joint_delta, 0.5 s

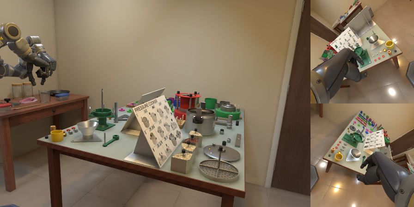R joints 78 97 -48 113 112 -87 7, 371 -227 358, 0 0 -100, 79 62 0, 11, tips 15 28 125, 15 65 125, 6 43 74, -10 40 66, -21 39 60. L joints 69 88 -40 113 103 -100 10, 373 234 357, 1 0 -100, -79 62 0, 11, tips 15 -28 124, 15 -65 125, 6 -44 74, -10 -40 66, -22 -40 60. Torso joints 559. Base. Camera 510 -1325 493, 37 91 -21, 93 -36 4

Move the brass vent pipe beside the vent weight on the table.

R500501500500500500501501t500500500i500500500m500500500r500500500l500500499 L501499500500500500499501t500500500i500500500m500501500r500499500l501500500 B497510494
